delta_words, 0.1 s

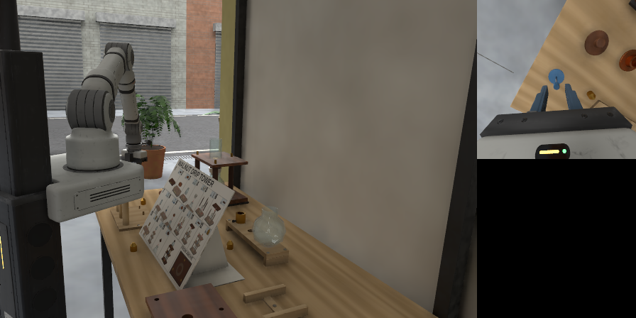R -451 482 1702, 1 100 0, 90 -1 -45, 34. Base. Camera 1293, 1 22 98, 100 -3 0

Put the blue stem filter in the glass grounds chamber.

R down 16 B500500500
